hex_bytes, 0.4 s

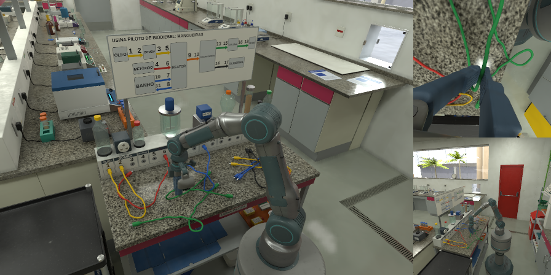R -90 863 854, -2 100 -8, 33 -7 -94, 5. Base. Camera 962, 2 55 83, 100 -4 0

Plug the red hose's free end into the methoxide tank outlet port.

613840A957B3816727FFF800800800
